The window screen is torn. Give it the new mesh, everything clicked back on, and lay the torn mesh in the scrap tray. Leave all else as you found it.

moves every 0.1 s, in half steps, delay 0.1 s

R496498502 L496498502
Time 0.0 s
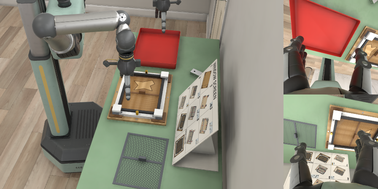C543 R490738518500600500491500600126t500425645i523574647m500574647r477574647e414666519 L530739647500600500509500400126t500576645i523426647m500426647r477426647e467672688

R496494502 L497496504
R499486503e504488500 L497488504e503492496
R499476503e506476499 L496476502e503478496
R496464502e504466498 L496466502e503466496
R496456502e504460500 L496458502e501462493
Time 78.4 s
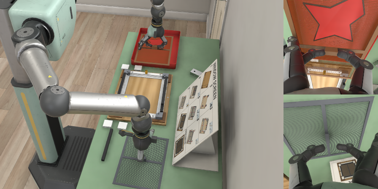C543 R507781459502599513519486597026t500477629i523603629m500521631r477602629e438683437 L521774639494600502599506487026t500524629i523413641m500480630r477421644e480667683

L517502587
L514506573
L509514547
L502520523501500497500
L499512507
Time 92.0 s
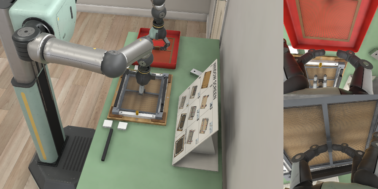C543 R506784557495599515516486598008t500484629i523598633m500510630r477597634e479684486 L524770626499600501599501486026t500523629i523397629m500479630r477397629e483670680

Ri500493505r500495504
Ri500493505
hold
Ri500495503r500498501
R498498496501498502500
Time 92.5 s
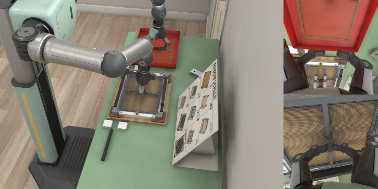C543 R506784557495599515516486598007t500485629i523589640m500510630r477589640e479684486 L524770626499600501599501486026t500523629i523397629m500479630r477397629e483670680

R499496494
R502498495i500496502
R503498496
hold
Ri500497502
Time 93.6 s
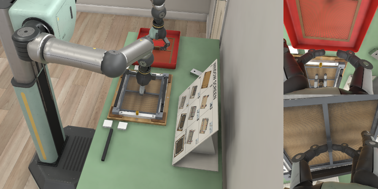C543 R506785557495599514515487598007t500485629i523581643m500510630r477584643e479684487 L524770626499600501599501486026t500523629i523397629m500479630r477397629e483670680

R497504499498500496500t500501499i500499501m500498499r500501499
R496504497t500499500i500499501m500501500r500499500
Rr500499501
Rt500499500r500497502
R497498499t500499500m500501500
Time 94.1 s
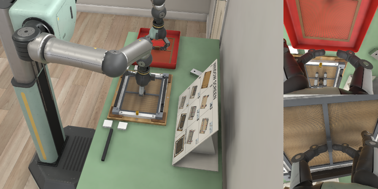C543 R506786557497599512515488598010t500484629i523581644m500511631r477585643e479685487 L524770626499600501599501486026t500523629i523397629m500479630r477397629e483670680

Rt500496500i500504498m500504500r500503498
Rt500492501i500510494m500509500r500509494
Rt500491500i500513492m500510499
Rt500495500i500513491m500507500r500510493
Rt500499500i500512491m500503500r500510493
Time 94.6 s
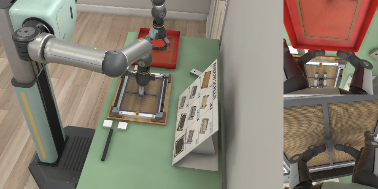C543 R506786557497599512515488598025t500477629i523591638m500519630r477591639e479685487 L524770626499600501599501486026t500523629i523397629m500479630r477397629e483670680

R497496499i500509493r500509493 L498498496
R497480499i500506495r500507494 L500498482
R496460497500498500500t500501500i500504497 L503498463501498502500
R491448480500490500500r500504496 L505500440
R480446458500480500500 L507502421501500502500
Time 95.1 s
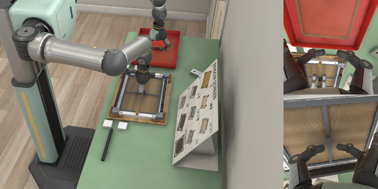C543 R506781557497599512513488598027t500477629i523602629m500521630r477599632e478680485 L525770621498600501599502487026t500523629i523397629m500479630r477397629e487671673

R471460434501468497500e475462443 L508502410502500504500e540498417
R461482412501456497500r500503498e466470432 L510500405500500504500
R454496402500450500500 L511500406500500504500
R453498401500448500500r500504496 L510502405
R454498402500448500500r500502498 L510504405499500503500e523498399
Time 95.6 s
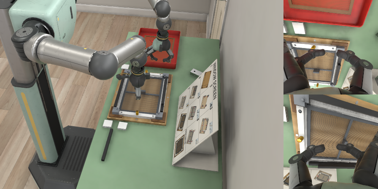C543 R497774536494599511476488596026t500477629i523603629m500521630r477601631e468673465 L528771596494600502599506487026t500523629i523397629m500479630r477397629e497671650

R456498406499450498500 L509504407500498504500e516490393
R456498408499450498500 L509502407e510504396
R456500406500448500500 L509502407499500503500
R456498408500448500500 L508502419499500503500
R456498408499448498500e435490447 L509502430499500503500
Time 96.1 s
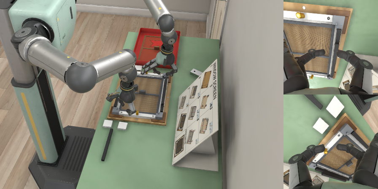C543 R486774512491599508437488577026t500477629i523603629m500521630r477603629e455670450 L531772573491600502599509488026t500523629i523397629m500479630r477397629e499671628

R456498406499450498500e434490454 L506504446
R454498407499450498500 L503502463500500500500
R456500410499448498500 L499498483500498500500
R457504410499448498500
R465516426500458500500
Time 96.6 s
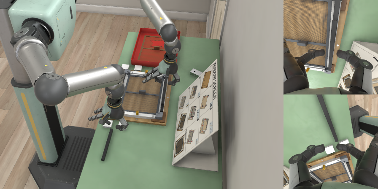C543 R473774485490599504408489538026t500477629i523603629m500521630r477603629e434670436 L533773559489599502599511488026t500523629i523397629m500479630r477397629e498674613

R473530447500470500500 L500500504
R486538471497482499500
R497536493e506522499
R498522501
hold
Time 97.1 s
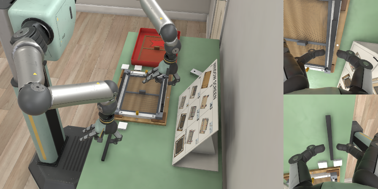C543 R467783472489599501402489514026t500477629i523603629m500521630r477603629e425676431 L533773559489599502599511489026t500523629i523397629m500479630r477397629e498674613

R497498504
hold
hold
hold
R500498504
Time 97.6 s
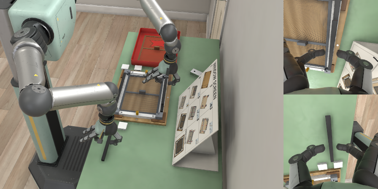C543 R467783472490599501402490515026t500477629i523603629m500521630r477603629e425676431 L533773559489599502599511489026t500523629i523397629m500479630r477397629e498674613

R501498506 L498498505
hold
hold
hold
R496514502 L496516502
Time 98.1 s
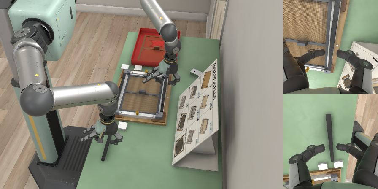C543 R468783473490599501402490515026t500477629i523603629m500521630r477603629e425676432 L533773559489599502599511489026t500523629i523397629m500479630r477397629e498674613

R495532503 L496534502500502500500
R495540503e510530502 L497542504
R496536502501500502500t500502500m500498500 L499536503t500498500m500501500
R495522498t500505500m500495500 L497522504t500495500m500504500
L496506506
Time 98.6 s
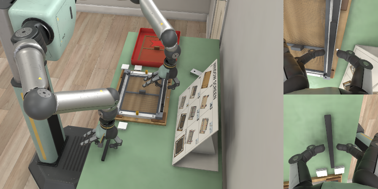C543 R467792472488599501402488514025t500478629i523603629m500520630r477603629e427681432 L533782559489599502599511488025t500522629i523397629m500480630r477397629e498680611

R497498499499500498500t500504500m500495500 Lt500496500m500504500
Rt500503500m500495500 Lt500497500m500504500
Rt500503500m500495500 Lt500497500m500504500
R499498503t500503500m500495500 Lt500497500m500504501
Rt500504500m500495500 Lt500496500m500504501
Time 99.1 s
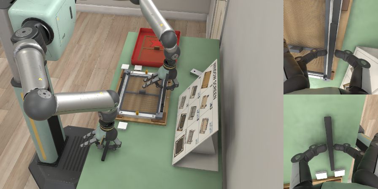C543 R467792472489599501402489514012t500483629i523603629m500513630r477603629e427681432 L533782560489599502599511488014t500517629i523397629m500486630r477397629e498680612

Rt500504500m500495500 Lt500496500m500505500
R496494502t500502500m500500501 L497494504t500496500m500503500
R498486501t500502498i500499501m500495497r500498502 L497488504t500498498i500501501m500506497r500501501
R498468501i500498502r500496503 L494470507500494500500t500492494i500506505m500515490r500504504
R500448504500502500500t500504498i500497503m500492496r500495504 L490452511500486500500t500485489m500525481r500506505
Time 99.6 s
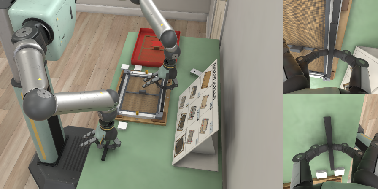C543 R467790472489599501402489515008t500485629i523602629m500510631r477602630e425680431 L533780560489599502599511488007t500514629i523397629m500489631r477398629e498678613

R505428515498510501500t500505498i500497503m500492496r500495504 L479458525500468500500t500483488i500506505m500526480r500506505
R511420528498522501500t500505497m500492496r500496503 L465476539501452502500i500506505r500506505e506482559
R520442546498538501500t500506496i500498502m500491495r500496503 L461490545501444502500t500482487i500506505r500506505e504488565
R528470560499550503500t500507496i500498501m500490495r500496503 L461496545503442501500i500507505r500507505e503504567
R535490565499554503500i500499501m500489494 L461502543503442501500i500507504m500525481r500507505e500510566
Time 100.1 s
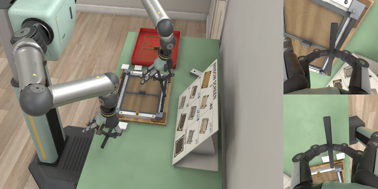C543 R470774479489599503407489536007t500485629i523598633m500509631r477595635e430675433 L526773568489599499596511527007t500515630i523406637m500490630r477406636e499674631

R536498567498556501500 L461502543501442502500i500506504r500504503e496498562
R534500568498558501500t500508495i500496503m500488493r500498502 L461498543502442504500i500507504r500504503e494496562
R532500569500558500500t500509495i500498501m500487492r500497502 L457496545502442504500i500507504r500502501e491504562
R532500569500556500500 L457498545501442502500i500505502r500501500
R532498567498556501500t500510494i500498502m500485491 L459500544501442502500i500504502
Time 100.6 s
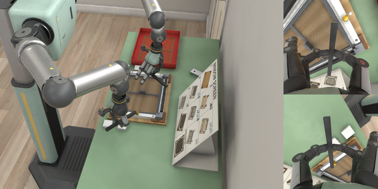C543 R481774498491599507439489579007t500485630i523594636m500509631r477591638e445675442 L515774579489599495567511574007t500514630i523417643m500490630r477413642e497675649

R532498567498558501500t500511493i500494504m500485490r500498501e552502540 L459500544501442502500i500503501
R533498566500558500500e547504540 L461500543501442502500i500504502
R533498564500558500500t500512493i500498502m500483489r500498501e546506542 L463506539501448502500
R530500563499556503500i500497501r500498501 L470512530501458502500
R527506558498550501500t500513492m500482488r500498501 L480522518503474501500
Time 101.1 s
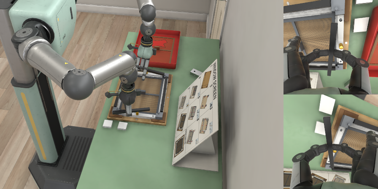C543 R489774514494599509483490598007t500485630i523590639m500509631r477589639e456676450 L506774590492599491525511596007t500514630i523421645m500490630r477417644e493678663

R522514547500540500500i500499501m500481487r500498501 L491528509503490501500
R514522529502526499500t500513491i500498501r500498501 L496520502501496502500
R505528511502512499500t500514490i500497502m500480486r500498502
R499516503i500498501m500479486r500498502
R496504500t500515490i500497501m500479485r500497502
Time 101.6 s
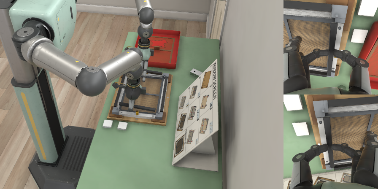C543 R495779525496599511515490598006t500485630i523586641m500509631r477586641e463681458 L503780592492599491512510599007t500514630i523422645m500490630r477417644e493682665

hold
Rt500516489i500497502m500478484 L498498501499500498500
Rt500516488i500498501m500477483r500498501
hold
Rt500517487i500497501m500476482r500497501
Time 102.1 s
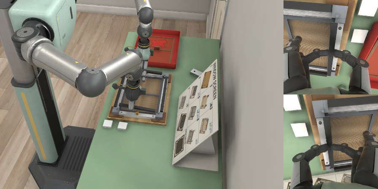C543 R495780525496599511515490598006t500485630i523582643m500509631r477582643e463681458 L503779592493599491513510599007t500514630i523422645m500490630r477417644e492682665

Lt500482486m500525482
Rt500518486i500498501m500475481r500498501
R497498499 L497498499
Ri500498501r500498501
hold
hold
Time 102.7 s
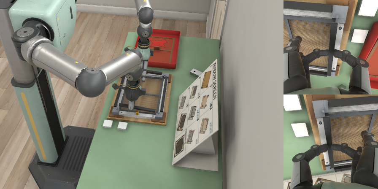C543 R495780524496599511515490598006t500485630i523580644m500509631r477579644e463681458 L503779592493599491513510599007t500514630i523422645m500490631r477417644e492682665

R497502499499502494500 L495504498499502498500
R497506499497502488500 L494510496
R496510500 L495512498499500498500
R498512501500500496500 L497512499
R503508501 L500508500
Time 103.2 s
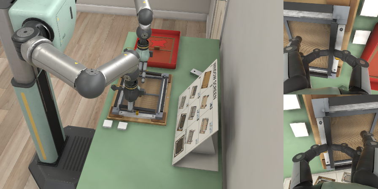C543 R495781524502600509515490598006t500485631i523579644m500509631r477578645e462682457 L503782591494599490513510599007t500514630i523422645m500490631r477417644e493684665

R504504500 L504504500
R501506502501500497500 L502506499500500496500
R496510502499500494500 L496512500498500492500
R494512501498500492500 L494512501498500492500
R496510500499500494500t500519485i500499501 L495510503499500494500
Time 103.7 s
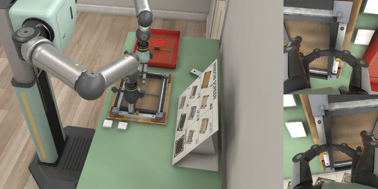C543 R496784524505599509515490598006t500485631i523579644m500509631r477578645e462684457 L503785591498599490514510599007t500514630i523422645m500490631r477417644e492685665

R496506497 L497506504
R497506495 L499506507
R496508497 L498508505
R497512499 L497512504
R497512499
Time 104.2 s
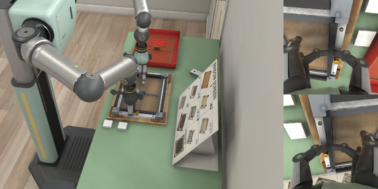C543 R495786524507599509514490598006t500486630i523578645m500510631r477578645e462685456 L503786592500599489514510598007t500514630i523422645m500490631r477417644e492686666

Rt500514490m500479486 Lt500486490m500520488r500496497
R497508499t500505497m500492496 L497506499t500495497m500508497r500498499
R496504502t500499500m500499500 L497504499t500501500m500501500r500499500
R496502502m500500501 L497502499m500499500
Rt500499500m500501500 Lt500501500
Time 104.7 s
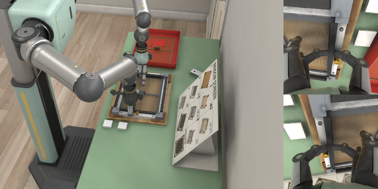C543 R495786523507599509514490598007t500485629i523578645m500510631r477578645e462685456 L503786592500599490514510598007t500515629i523422645m500490630r477417644e492686666

Rt500498500m500502500 Lt500502501m500498501
Rt500496500m500504500 Lt500504501i500495498m500495501r500497498
Rt500492500i500508496m500509500r500508496 Lt500508501i500489494m500491501r500492495
Rt500492500i500514492m500510500r500514492 Lt500510501i500486492m500491500r500487491
Rt500496500i500517489m500507500r500514492 Lt500506500i500483489r500487491
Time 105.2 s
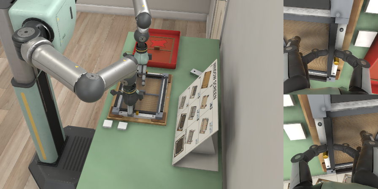C543 R495787524507599509515490598014t500482629i523579645m500513631r477579644e462686456 L503787592499599490514510599015t500518630i523418644m500485631r477414642e492687666

Ri500516489r500513491 Li500487491m500498500r500491493
R498494501i500512491r500511492 L498494501i500490492r500493494
R498476501i500508494r500509493e501482502 L498478501t500499500i500494495r500495495e502480499
R501458502500498500500r500506495e500468500 L496458500500502500500e502472499
R506444504500490500500i500502498r500504497 L490442494502510499500t500498500e502466495
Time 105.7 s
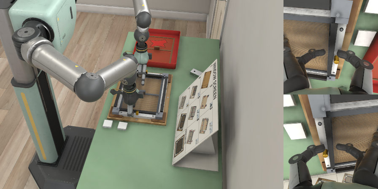C543 R495785524507599509515490598025t500478629i523600631m500520631r477599632e462684456 L503785592499599490514510598026t500524629i523400631m500480631r477400631e492685666

R515444513498478501500 L485444487502522499500r500498499
R530464526498460501500 L476466474502538499500
R545488534498448501500 L469488466502550499500
R548498537499444503500 L467496463502556499500
R548498537499442503500 L467496463502556499500
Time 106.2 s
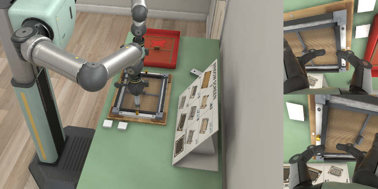C543 R503774530503599510482490598025t500478629i523602629m500520631r477603629e468677464 L497774586497600491545509589024t500522629i523398629m500480631r477397629e495678659

R547498538498442501500e537486564 L464498462502556499500e516488446
R545498539498444501500e536486567 L464498462502556499500
R544498537498444501500e533490571 L465498463502556499500
R546498536498442501500e531490574 L465498463502556499500
R546498536498444501500e528488582 L466498461502556499500
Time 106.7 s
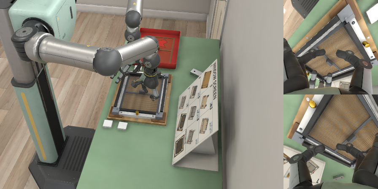C543 R515774539496600509437490577025t500478629i523602629m500520631r477603629e476674479 L489774576495600495581507558024t500522629i523398629m500480631r477397629e498675647

R544498537499444503500e524490584 L466500461502556499500
R544498537499442503500e521494592 L464500462502556499500
R543500535500446500500e517496596 L465500463502554499500
R539504530500452500500e511502588 L468502469500546500500
R530506526500462500500e506510574 L473508475500538500500
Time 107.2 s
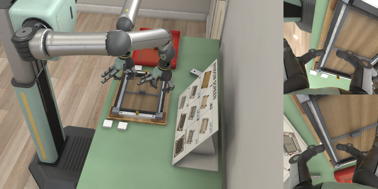C543 R528774549490599504407489534025t500478629i523602629m500520631r477603629e482671503 L481774566494600500600506508024t500522629i523398629m500480631r477397629e499673630

R519516517499474498500e504518551 L483516482499526498500
R508520507499486498500 L490520489499512498500
R501514502 L494512496500504500500
hold
hold
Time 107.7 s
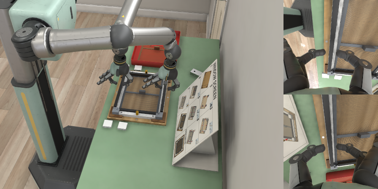C543 R534778553489599502401489513025t500478629i523602629m500520631r477603629e483674514 L477778562494600502599506487024t500522629i523398629m500480631r477397629e499675623

hold
hold
R498512501 L499514498
R496526502 L499530498
R495532503 L498534496
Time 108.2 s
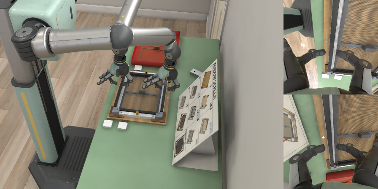C543 R533780553489599502401489513025t500478629i523602629m500520631r477603629e483676515 L477780561494600502599506487024t500522629i523398629m500480631r477397629e499677623

R498528501t500502500m500498500 L498530496t500499500m500502500
R497516499t500505500m500494500 L498518501t500495500m500505500
R496504497 L497506504m500505500
Rt500504500m500494500 Lm500506500
Rt500503500m500494500 Lt500496500m500506500
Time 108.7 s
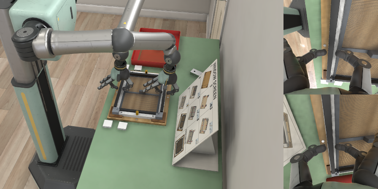C543 R533785553489599502401489513018t500481629i523602629m500516631r477603629e483679515 L477786561494600502599506487018t500519629i523398629m500484631r477397629e499680622

Rt500503500m500494500 Lm500506500
R497498499t500503500m500494500 Lt500496499m500506499
Rt500504499m500494499 Lt500499498m500505497
Rt500502498i500499501m500494496 L498498501t500492494i500503502m500514490r500503503
R497496499t500509494i500496504m500485489r500497503 L498494501t500487490i500506505m500522483r500506505
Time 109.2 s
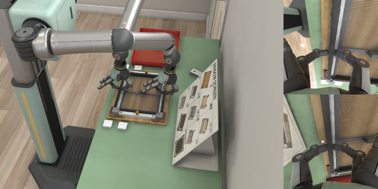C543 R533785553489599502401489513008t500484630i523602629m500510632r477603629e483679515 L477786561494600501599506487009t500516629i523398629m500489631r477397629e499680622

R496492500t500510493i500494505m500483487r500494505 L500492500t500484490i500506505m500524482r500506505
R491492500t500509494i500494505m500486491r500493506 L504494500t500484490i500506505m500525482r500506505
R485494501t500511494i500494505m500484490 L511496499i500506505r500506505
R478496501500502500500i500494505m500483490r500495504 L518498496i500507505r500506505
R474498501t500511493i500494504m500483489 L522498496i500507505r500506504
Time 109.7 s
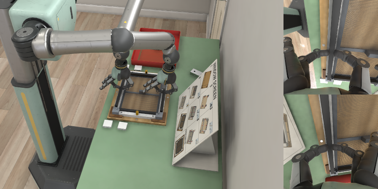C543 R531784553489599502401489513007t500485629i523596635m500509630r477596635e483677513 L479785561494600501599506487007t500515629i523406637m500490630r477405636e499679623

R480498500t500511493i500498501m500482488 L514498498i500504503r500504503
Lt500483489i500504502r500503502
Rt500512492i500497502m500481486r500499501 Li500501501r500504502
Ri500495503m500480486r500498501 Lr500502501
R498500501 L496500502t500484489i500502501r500502501
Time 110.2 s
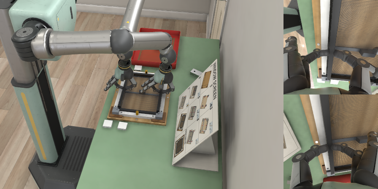C543 R528784553489599502402489514005t500486628i523591638m500508631r477593637e483677511 L482785561494600501599506487007t500515629i523412641m500490631r477413641e500679623

R496506500501500502500t500512493i500496502m500479484 L494504501503500501500i500501500r500504502
R496510500500500504500t500513493i500496502m500478483r500501499 L493510499504500503500
R501508497t500515492i500495502m500476481 L491510500504500503500i500502501
R504506498 L490506502i500505502r500503502
R502508499t500516490i500496502m500475481r500503498 L494506501
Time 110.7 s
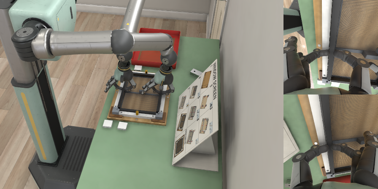C543 R529786553487599502402487514005t500486629i523583642m500508631r477587641e483678513 L480787561493600504599508487007t500515629i523414642m500490631r477417643e499681621

R498510501t500516489m500474479 L496508500
R498510501 L496508500i500504502
Rt500513492i500498501m500478485r500502499 Lt500487492i500503501m500520486r500499499
R497506499t500505498i500500499m500492496r500501500 L496500500t500495498i500501500m500508496r500499500
R496504500t500499500i500501499m500499500r500499500 L496496502t500501500i500498499m500500501
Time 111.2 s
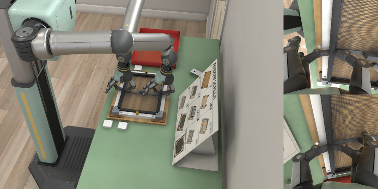C543 R529786553487599502402487514005t500486629i523580644m500509631r477587641e483679513 L480787561493600504599507487007t500515629i523421644m500491631r477418644e499681621

R496502500m500501500r500499500 Lm500499500
Rt500498500 Lt500501500r500501500
Rm500502500 Lm500499499r500499499
Rt500496500i500502500m500504500r500505497 L497498499t500503499m500497499r500498498
Rt500492500i500508496m500510500r500507496 Lt500507500i500493496m500491500r500494496
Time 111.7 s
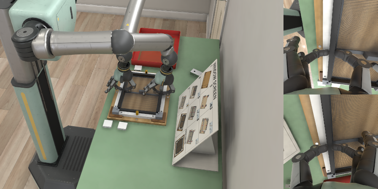C543 R529786553487599502402487514007t500485629i523581643m500509631r477582644e483679513 L480787561493600504599508487011t500517629i523419643m500489631r477420645e499681621

Rt500489500i500514492m500514500r500512493 Lt500509500i500486492m500491500r500487492
Rt500493500i500515490m500509500r500515489 Lt500505500i500484490r500481487
Rt500498500i500513491m500504500r500511492 Lt500501500i500486491m500497500r500482487
R498496501t500502500i500508493r500507495 L498496501t500498500i500491493r500490492
R500484500501500497500i500505496m500499500 L501482502496500497500r500494495
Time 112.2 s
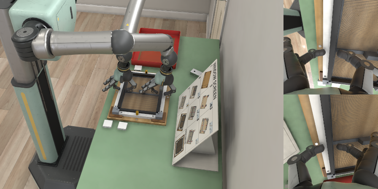C543 R529787553487599502402487514027t500477628i523599632m500521631r477595635e483679513 L480787561493600504599508487026t500524629i523400631m500480631r477405636e499681621

R501474502502500495500r500504496 L501472502i500498498r500496497
R498480501r500505496 L498480501497500499500
Rr500506495 Lr500496497
Li500497497r500496496
Rt500501500m500498500 Lt500498500i500497497m500502500r500495496
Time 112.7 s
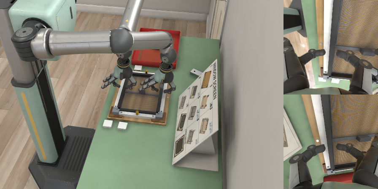C543 R529783553489599503402489514025t500478629i523602630m500520631r477602629e483676511 L481783561494600502599506487024t500522629i523400632m500480631r477402633e500679624

Rt500505500i500501499m500495500 Lt500495500m500505500
Rm500495500
Rm500495500 Lt500496500m500505500
Rt500503500m500495500 Lt500497500m500505500
Rt500503500m500495500 Lt500497500i500497497m500505500
